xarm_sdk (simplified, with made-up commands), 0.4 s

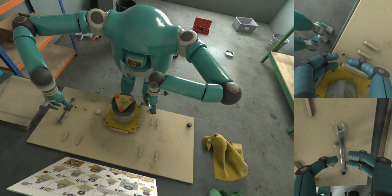R 460 -302 54, 0 1 -100, 1 -100 -1, 22, tips 0 -20 130, 12 19 131, -12 19 131. L 317 135 53, -1 0 -100, 88 47 0, 20, tips 0 19 130, 12 -18 130, -12 -18 131. Base. Camera 774 139 766, -59 -4 -81, -23 97 12
right.set_servo_cartesian([459.8, -301.6, 53.8, -179.6, -0.2, 0.5])
right.set_gripper_position(149)
right.move_thumb(0.0, -20.1, 129.6)
right.move_index(11.5, 18.9, 130.9)
right.move_middle(-11.5, 19.3, 131.1)
left.set_servo_cartesian([317.1, 135.1, 52.7, -179.8, -0.3, 118.0])
left.set_gripper_position(136)
left.move_thumb(0.0, 19.3, 129.9)
left.move_index(11.5, -17.9, 130.5)
left.move_middle(-11.5, -18.1, 130.6)
base.move(0.0, 0.0, 0.0)

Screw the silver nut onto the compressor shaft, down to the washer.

right.set_gripper_position(152)
right.move_thumb(0.0, -20.7, 129.6)
right.move_index(11.5, 19.0, 130.8)
right.move_middle(-11.5, 19.4, 131.0)
left.set_servo_cartesian([319.7, 134.1, 40.9, -179.8, -0.3, 124.0])
left.set_gripper_position(138)
left.move_thumb(0.0, 19.2, 130.0)
left.move_index(11.5, -17.8, 130.5)
left.move_middle(-11.5, -17.8, 130.4)
base.move(0.1, 0.1, 0.0)
